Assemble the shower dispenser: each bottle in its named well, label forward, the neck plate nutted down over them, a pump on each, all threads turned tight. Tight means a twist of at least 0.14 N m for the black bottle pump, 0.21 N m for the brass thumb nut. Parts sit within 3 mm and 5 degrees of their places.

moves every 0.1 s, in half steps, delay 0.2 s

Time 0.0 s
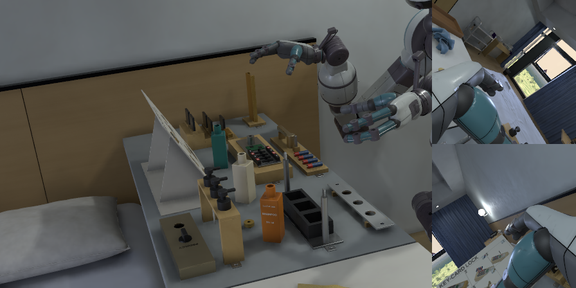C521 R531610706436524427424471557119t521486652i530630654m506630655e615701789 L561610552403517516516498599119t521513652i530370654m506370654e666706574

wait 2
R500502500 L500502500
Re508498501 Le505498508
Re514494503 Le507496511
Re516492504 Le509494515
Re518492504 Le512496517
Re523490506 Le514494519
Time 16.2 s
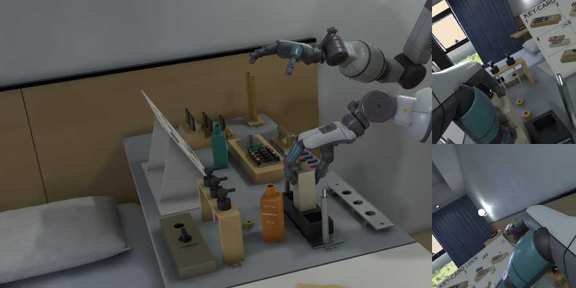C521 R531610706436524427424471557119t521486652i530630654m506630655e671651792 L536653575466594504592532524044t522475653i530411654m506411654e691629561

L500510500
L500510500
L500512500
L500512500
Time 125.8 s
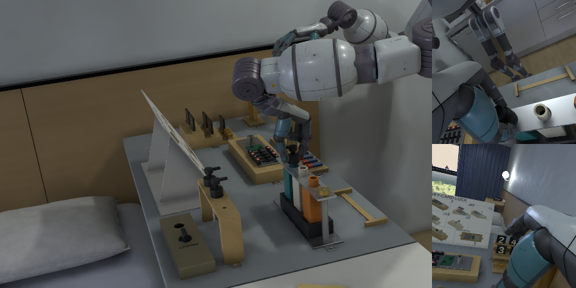C521 R556619739462584462408460504119t521486652i530630654m506630654e681636823 L532643590496600500415497447018t522469653i523418655m509444579e616577567

L500450498500486498500t500509500i499490499m500501506e504466484
L504450498502472496500t500510500i499489500m500500507e512480481
L504464496506450495500t499510500i499489500m500500507e525494471
L503480494509428493500t499508500i499492500m500500507e542504460
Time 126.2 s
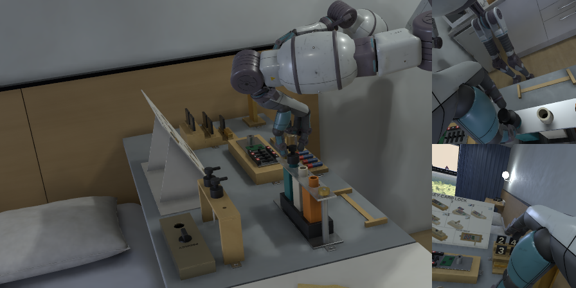C521 R555618739462584462408460504119t521486652i530630654m506630654e681636823 L532637590497600499417497444024t522473653i522413655m509445580e616572565

L507498489511414493500t500504500i500495500m500501506e562518450
L509506491513408493500m499501505
L509502491516406497500
L511506491516404499500m500500501
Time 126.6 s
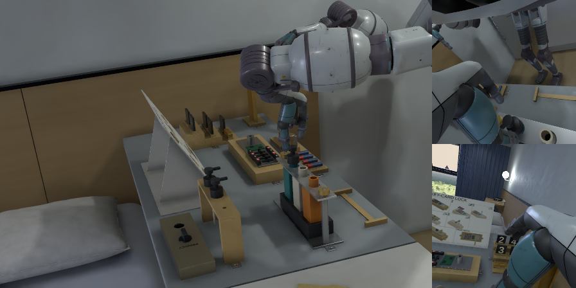C521 R556619739462584462408460504119t521486652i530630654m506630654e681636823 L533633590501600503450503414040t521483653i521401655m509445590e624573558

L511506491516404502500
L511502491516404504500e629472422
L513504493515406507500
L513504493513408509500
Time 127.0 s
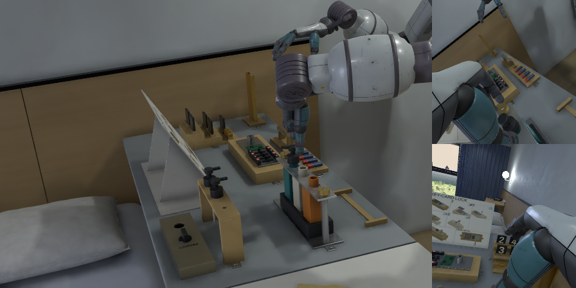C521 R555619739462584462408460504119t521486652i530630654m506630654e681636823 L534633588498599512513512402040t522484653i522400655m509446593e644574544

L512502497511424511500
L510502497507442509500
L506506499505454508500
L504504498505456508500
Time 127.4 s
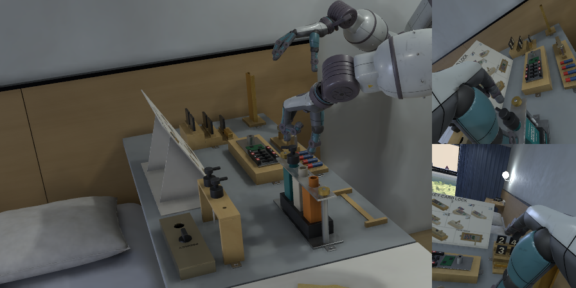C521 R556618739462584462408460504119t521486652i530630654m506630654e680636823 L536634587485598515566521428040t522484653i522400655m509446593e666565532

L506504499505460508500
L506500499503466508500
L506500501501470506500
L504502500500472504500
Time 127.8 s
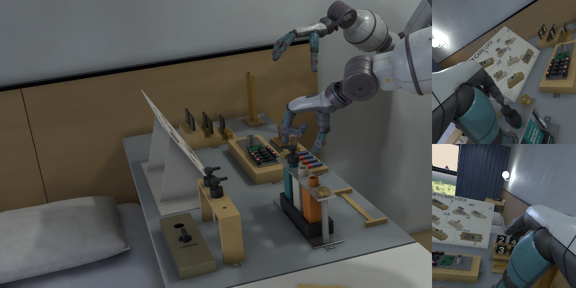C521 R555619739462584462408460504119t521486652i530630654m506630654e680636823 L537634586477596513584527453040t522484653i522400655m509446593e673559530

L502502500502470504500
L502502500502470504500
L504504500501468506500e510516501
L504504500501460506500
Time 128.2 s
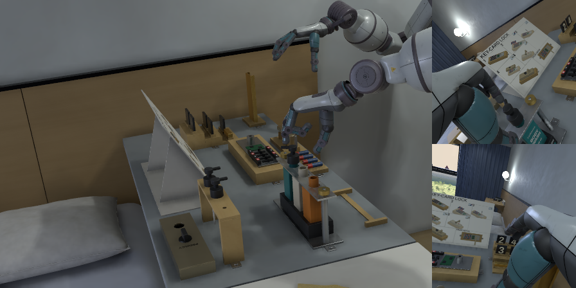C521 R556619739462584462408460504119t521486652i530630654m506630654e681636823 L538634586472595509591530471040t522484653i522400655m509446593e676558529

L506504501501454508500
L504506500499452508500
L502514500499454508500
L502526500499458506500
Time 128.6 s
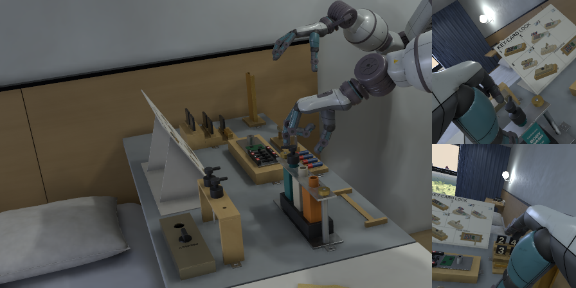C521 R556619739462584462408460504119t521486652i530630654m506630654e681636823 L538635586467594502594533496040t522484653i522400655m509446593e678561529

L502532500498470504500
L502530500
L500518500
hold
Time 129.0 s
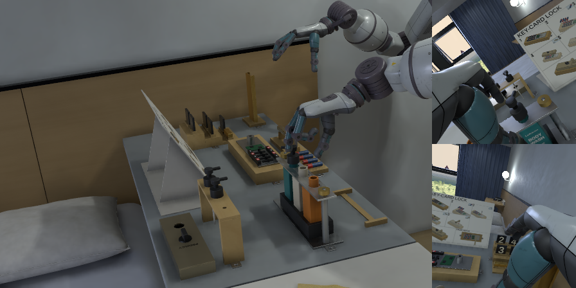C521 R555619739462584462408460504119t521486652i530630654m506630654e681636823 L539639586463593492590537521040t522484653i522400655m509446593e675570531

hold
hold
hold
L497502506
L486502523
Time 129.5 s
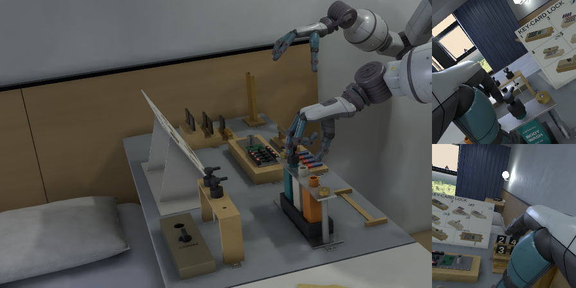C521 R556619739462584462408460504119t521486652i530630654m506630654e681636823 L539641586463593491590538522040t522484653i522400655m509446593e675572532

L482504542500498498500
L491502553
L509500551
L530500541
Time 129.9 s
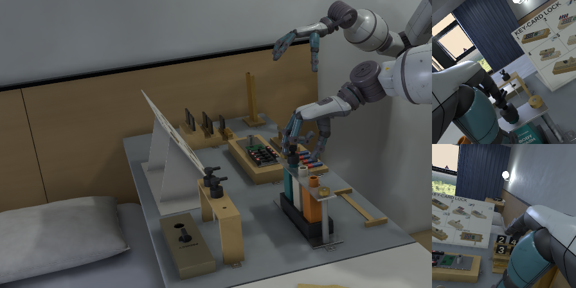C521 R556619739462584462408460504119t521486652i530630654m506630654e681636823 L537642591464593491590537523041t522484653i521400655m509446593e672576534

L544500524
L550500501i500502500
L546500480
L530502461t499500500i500503500
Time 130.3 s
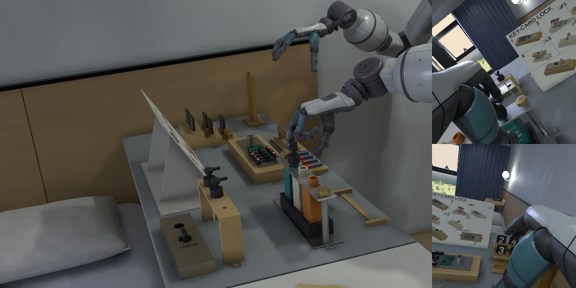C521 R555619739462584462408460504119t521486652i530630654m506630654e681636823 L542642598464593491590537523042t522484653i521398655m509446593e671579535

L511502451
L487502451
L468502459
L454502478
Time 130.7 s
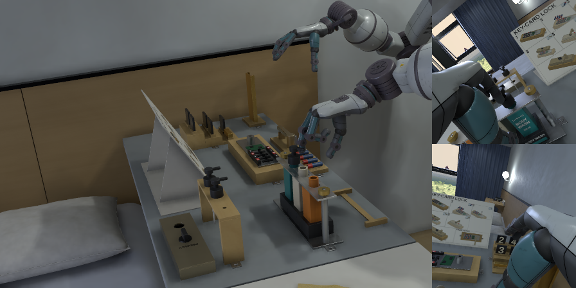C521 R556619739462584462408460504119t521486652i530630654m506630654e681636823 L548642591464593491590537523040t521484653i522402655m509446593e677571531

L450502501
L456502526i499497499
L470502541i499497499
L491500551i500497500
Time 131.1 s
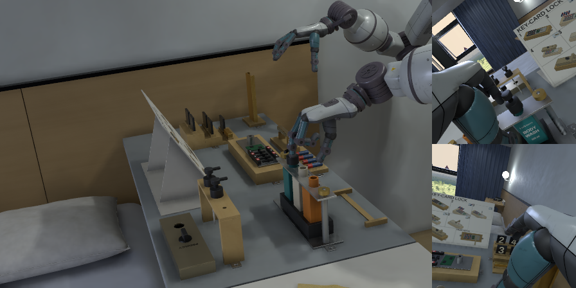C521 R556619738462584462408460504119t521486652i530630654m506630654e681636823 L539643587464593491590537523039t521484653i521403655m509446593e675573532

L513498551
L536500539
L548500520
L550500495i501502500
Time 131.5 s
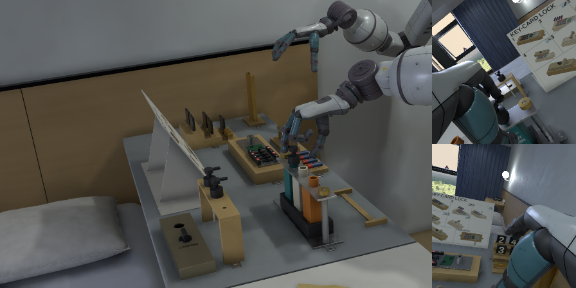C521 R555619739462584462408460504119t521486652i530630654m506630654e681636823 L538643597464593491590537523042t521484653i520398654m509446593e670581535

L544500474i501503500
L526502457i500504500
L507502451i500503500
L484502453
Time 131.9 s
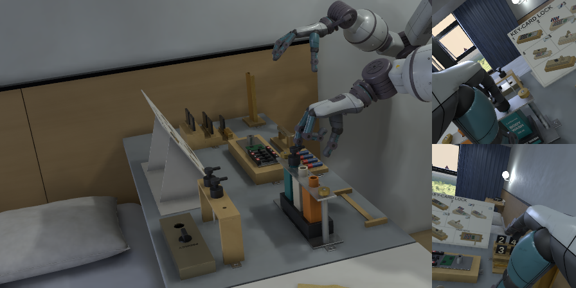C521 R556619739462584462408460504119t521486652i530630654m506630654e681636823 L547643595464593491590537523041t521484653i522399654m509446593e675576533

L464502463
L452502484
L450502505i499498500
L456502528
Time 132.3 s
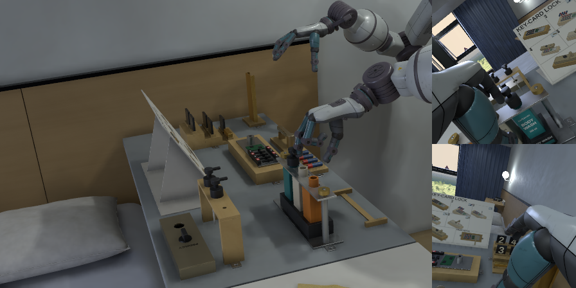C521 R556619739462584462408460504119t521486652i530630654m506630654e681636823 L544643587464593491590537523039t521484653i522404654m509446593e677572531

L474502545i499497500
L497500553i500497500
L519498548
L539500534i501500501
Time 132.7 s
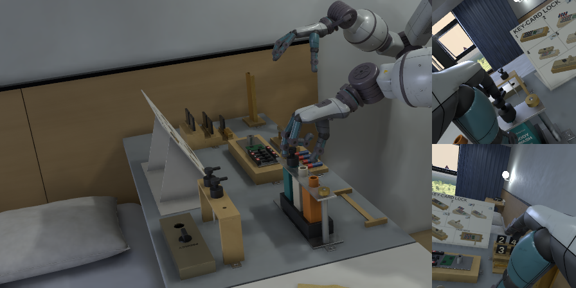C521 R555619738462584462408460504119t521486652i530630654m506630654e681636823 L536644592464593491590537524041t521484653i521400654m509446593e672580535

L548500518
L542500500i501503500
L531500489i500504500
L521500484i500504500
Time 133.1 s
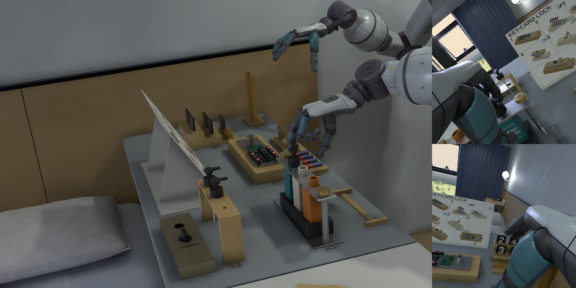C521 R555619739462584462408460504119t521486652i530630654m506630654e681636823 L543644598464593491590537523042t521484653i521397655m509446593e673581535

L515500485i500504500
L509500487
L507500489
L505500489i498506499
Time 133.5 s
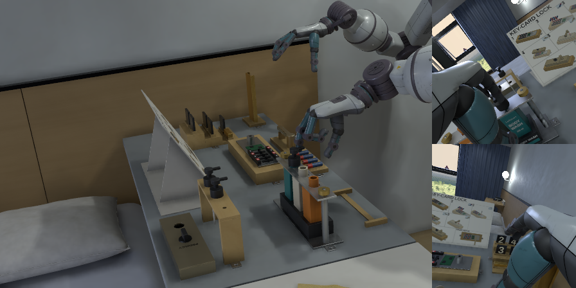C521 R555619739462584462408460504119t521486652i530630654m506630654e681636823 L547644596464593491590537523042t521484653i523398655m509446593e676576533

hold
Li497507499
hold
Li497507499
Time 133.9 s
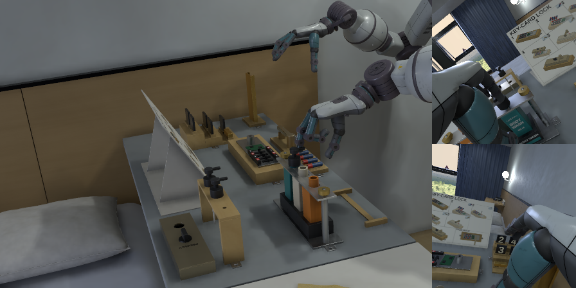C521 R555619739462584462408460504119t521486652i530630654m506630654e681636823 L548644596464593491590537522042t521484653i523398655m509446593e677575532

hold
L504498496i497508499
L502494498
L496478496502494500500
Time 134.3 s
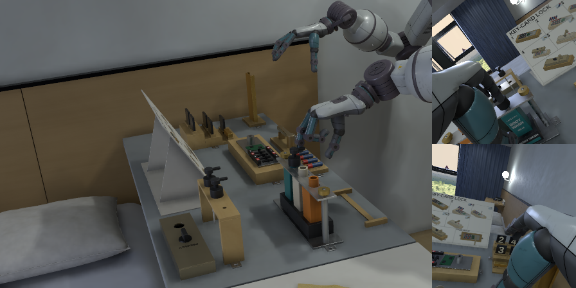C521 R555619739462584462408460504119t521486652i530630654m506630654e681636823 L547644596464593491590537522041t521484653i522399655m509446593e677575532

L487460491502490500500
L466444481502478496500t500496500i499503500
L443438467503466492500t500495500i500501500
L415442450507452489500i500499501
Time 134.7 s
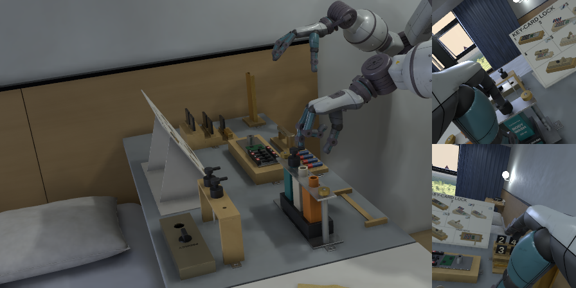C521 R555618739462584462408460504119t521486652i530630654m506630654e681636823 L546639595465593491590536525036t521484653i522409654m509446593e676575532

L396462443511444487500t500496500e397568558
L384480441513438487500t501498500i500502500e378572574
L380492439513436489500t501500500i499500500e372564586
L382504439513436491500t501499500i500499500e369552599
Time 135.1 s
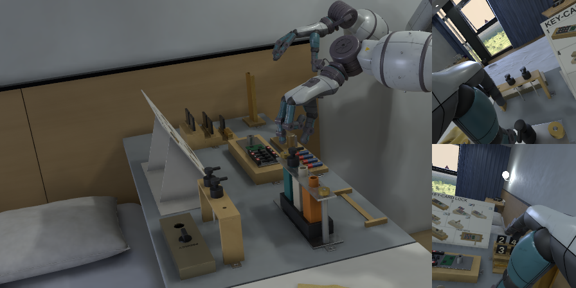C521 R556619738462584462408460504119t521486652i530630654m506630654e681636823 L529629585477596488579526555031t521478653i522408655m509446593e663584539

L384510437513436491500t500498500i500499500e369536605
L388518440515438493500e372518608
L394520442514440497500e378500608
L403516447512444499500e385482605
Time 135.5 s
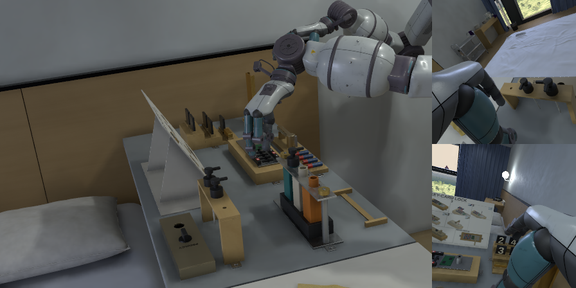C521 R556618739462584462408460504119t521486652i530630654m506630654e680636823 L507630572489599492549512586030t522477653i522408655m509446593e637595557

L413514452510452501500e395468600
L424516459508458501500e403458598
L441508467506466503500e421452584
L458508478504474504500e440456566
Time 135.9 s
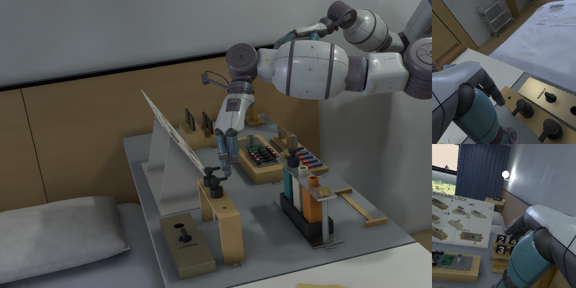C521 R555619739462584462408460504119t521486652i530630654m506630654e681636823 L488634562493600499515502599029t522476653i522408655m509446593e614592578

L477504488
hold
hold
hold
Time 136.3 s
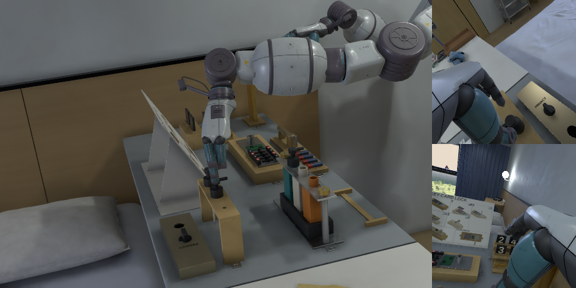C521 R555619739462584462408460504119t521486652i530630654m506630654e681636823 L480636558492600502500498600029t522476653i522408655m509446593e601583592

hold
L498510504
L499520506498500502500
L501538508
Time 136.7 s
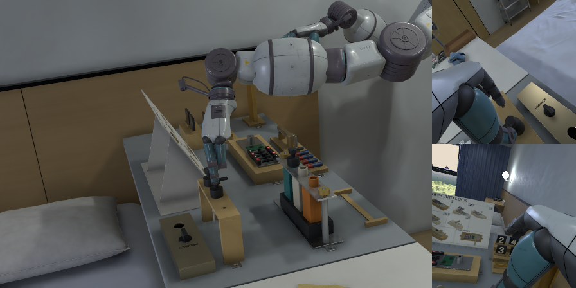C521 R556619739462584462408460504119t521486652i530630654m506630654e681636823 L480635558492600501500499600029t522476653i522408655m509446593e601584592

L501550506498500502500
L500548502
L498536500
L498516502
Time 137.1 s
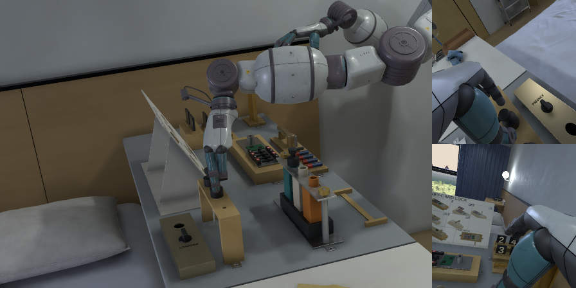C521 R556619739462584462408460504119t521486652i530630654m506630654e681636823 L480643559491600500500500600029t522476653i522408655m509446593e602587593

L500506502
hold
hold
hold
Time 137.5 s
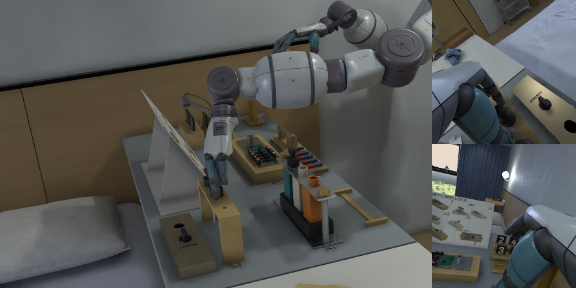C521 R555619739462584462408460504119t521486652i530630654m506630654e681636823 L480647559490600500500500600029t522476653i522408655m509446593e602588595

Lt499497500i500503500
Lt500494500i501507500
Lt500491500i501510500
Lt500489500i501511500
Lt500500499i500501500
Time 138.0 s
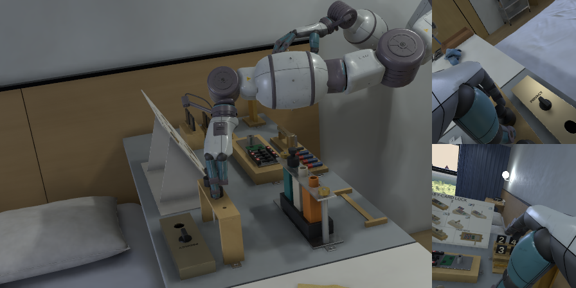C521 R555619739462584462408460504119t521486652i530630654m506630654e681636823 L480647559490600500500500600023t521472653i522412655m509446593e602588595

Lt500497499i500505499m500500499
Lt501491498i501510497m500501496
Lt501487497i502513496
L500496500m500500496
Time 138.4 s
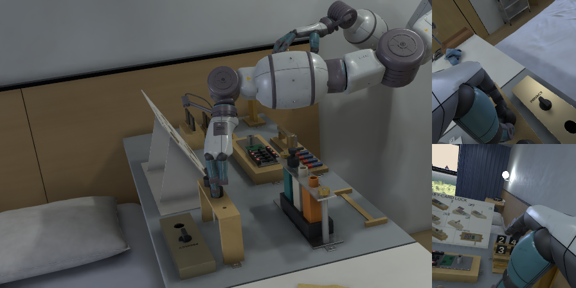C521 R556619739462584462408460504119t521486652i530630654m506630654e681636823 L480647559490600500500500600016t521468653i523418655m509446592e602588595

L500490500t502486497i502512497m500500496
L500472500m500500496
L500448500m500500496
L500418500m500500496
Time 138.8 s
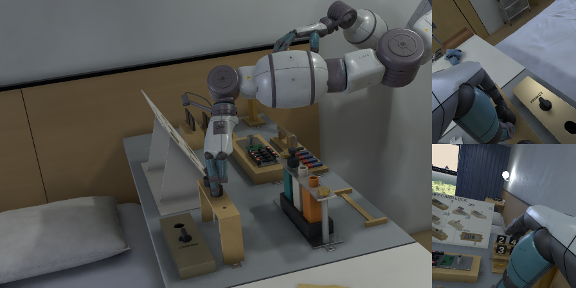C521 R555619739462584462408460504119t521486652i530630654m506630654e681636823 L480645559490600500500500600014t521467653i523419654m509446586e602588594

L500396500
L502388500500504500500m500500497e501462472
L506394501500510500500e509468463
L514414503500524498500m500499498
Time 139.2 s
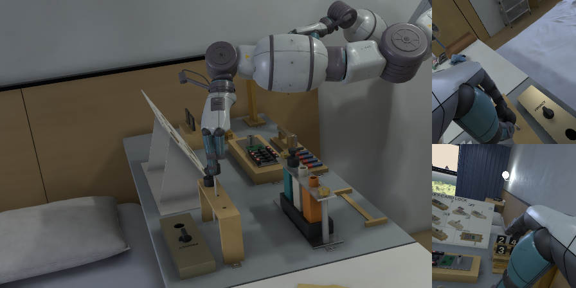C521 R555618739462584462408460504119t521486652i530630654m506630654e681636823 L480628559490599500500500600014t521466653i523419654m509446582e602584591

L524442504502542498500
L535468505502558500500m500498499
L543482506502570500500
L547492508502576500500
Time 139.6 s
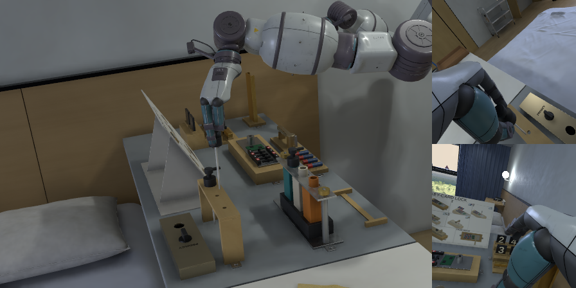C521 R555619739462584462408460504119t521486652i530630654m506630654e681636823 L484613560491600501521501598014t521466653i523419654m509445580e607581581

L547496510502578500500e592508411
L545496510502580502500e589498417
L545496510502580502500e582492428
L545496510504580500500e573490441
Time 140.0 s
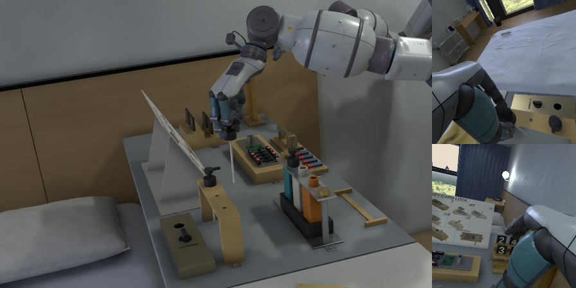C521 R556619739462584462408460504119t521486652i530630654m506630654e681636823 L493611562493600505567501574015t521466653i523419654m509444579e624586563

L545498510504578500500e564486450
L543498510504578500500
L543496510504578500500
L543496510504580500500
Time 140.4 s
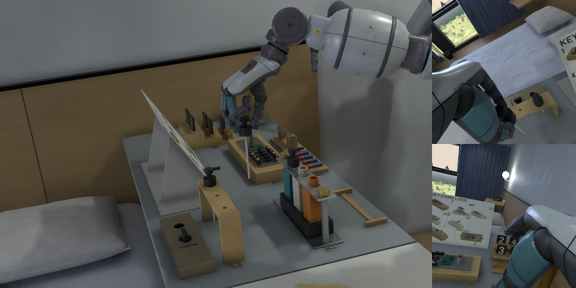C521 R556619739462584462408460504119t521486652i530630654m506630654e681636823 L502610565497600507596501528015t521466653i523419654m509444579e639583551

L543496510504580500500
L543496510504578500500
L543498512504578500500
L545498510504578500500
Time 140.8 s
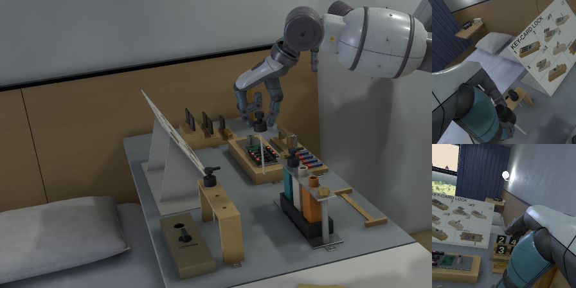C521 R556619739462584462408460504119t521486652i530630654m506630654e681636823 L511609567501600508596501474015t521466653i523419654m509444579e645581546

L543498512504580498500
L543496512502580498500
L543496514502580498500
L543498512502578498500
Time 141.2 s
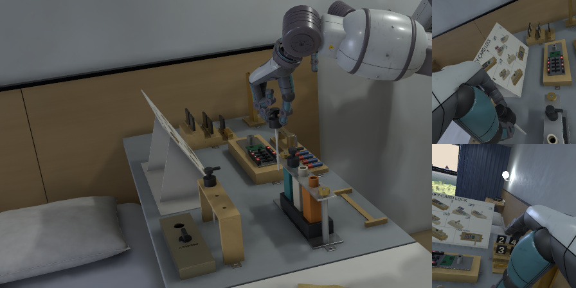C521 R556618739462584462408460504119t521486652i530630654m506630654e681636823 L521609569505600507569501427015t521466653i523419654m509444579e643581547

L543496514502578498500
L543498512500576498500
L539498512500570496500e467476515
L531498511500556496500e476462504
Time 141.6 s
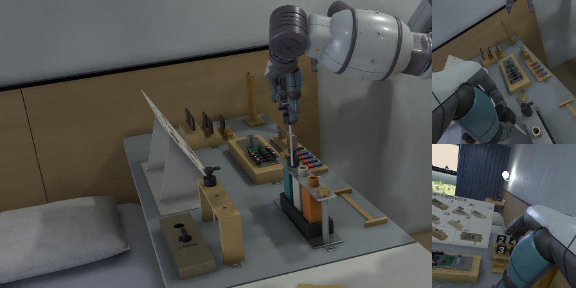C521 R555619739462584462408460504119t521486652i530630654m506630654e681636823 L530608572507600503521502402015t521466653i523419654m509444579e635580552

L523498506500540496500e486462497
L514498503500524498500e492474499
Le496490500
hold
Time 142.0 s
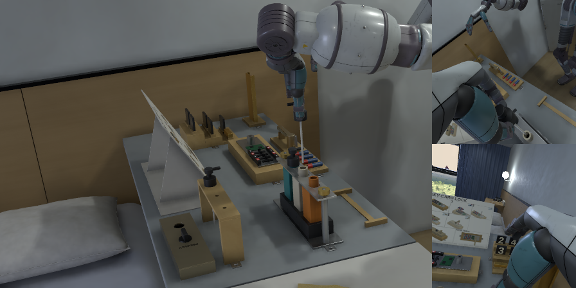C521 R555618739462584462408460504119t521486652i530630654m506630654e681636823 L536607573508600499486501401015t521466653i523419654m509444579e631575553

hold
hold
L498504502
L496510502
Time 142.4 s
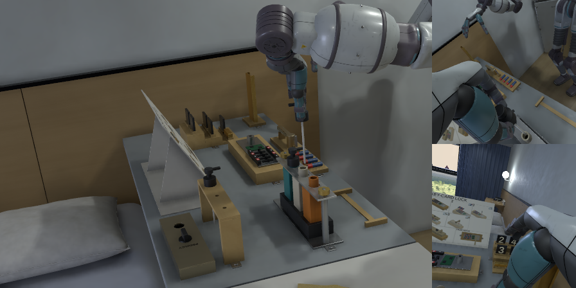C521 R555619739462584462408460504119t521486652i530630654m506630654e681636823 L536608573509600499484501401015t521466653i523419654m509444579e630573553

L494522503500500498500t503487497
L494534503
L496548502
L500560500
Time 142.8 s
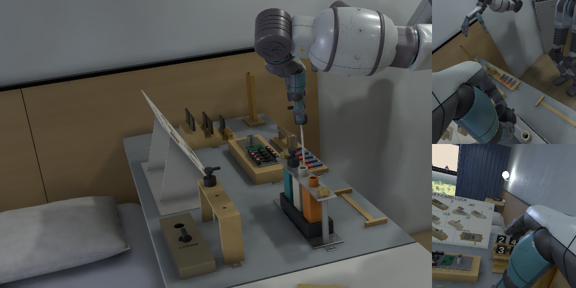C521 R556619739462584462408460504119t521486652i530630654m506630654e681636823 L536611574509600499484501401015t522466653i523419654m509444579e630574554

L502570500
L502576500
L500580500
L498576500e503520506
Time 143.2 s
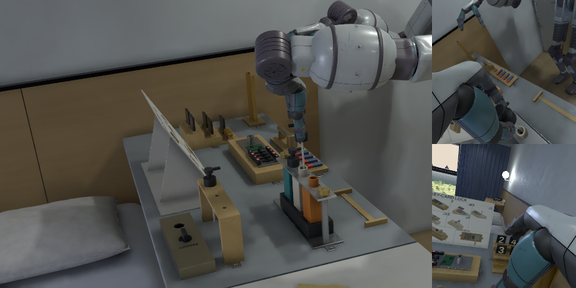C521 R556619739462584462408460504119t521486652i530630654m506630654e681636823 L535623574510600499484501401015t522466653i523419654m509444579e630578555

L500558500
L500538500
L500516500
L502508500
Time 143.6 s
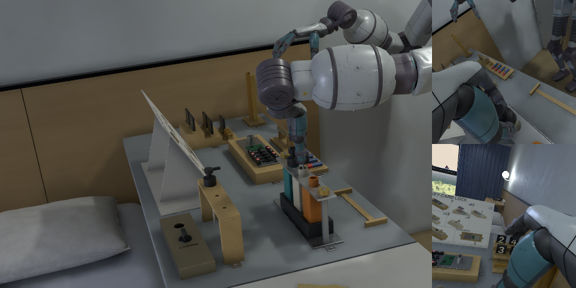C521 R555619739462584462408460504119t521486652i530630654m506630654e681636823 L535637574510600499484501401015t522466653i523419654m509444579e630583556

hold
L500500500
hold
hold
L500500500498500500500
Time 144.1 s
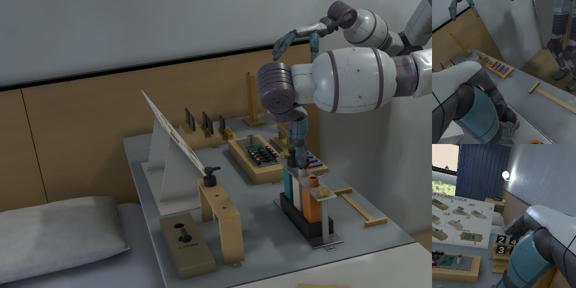C521 R556619739462584462408460504119t521486652i530630654m506630654e681636823 L535638574509600499484501401015t522466653i523419654m509444579e631584557

L500500502496500502500
L498500504494500505500
L498502504494500505500
L498504502494500503500
